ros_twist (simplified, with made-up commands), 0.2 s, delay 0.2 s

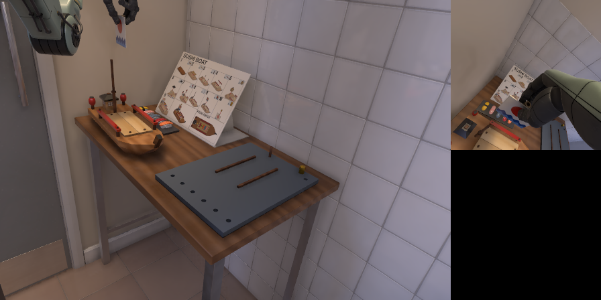R 341 560 1246, 5 1 -100, 96 28 6, 11, tips 20 40 148, 31 70 150, 9 70 150, -13 52 68. Base. Camera 230 -644 1372, 37 80 -46, 92 -37 10

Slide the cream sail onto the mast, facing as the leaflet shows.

twist: {linear: {x: -0.030, y: 0.027, z: -0.115}, angular: {x: 0.00, y: 0.00, z: 0.00}}
gripper: {position: 0.000}
thumb: {thumb_x: 0.000, thumb_y: 0.000, thumb_z: 0.000}
index: {index_x: 0.000, index_y: 0.000, index_z: 0.000}
middle: {middle_x: 0.000, middle_y: 0.000, middle_z: 0.000}
ring: {ring_x: 0.000, ring_y: 0.000, ring_z: 0.000}
cmd_vel: {linear: {x: 0.000, y: 0.000}, angular: {z: 0.00}}
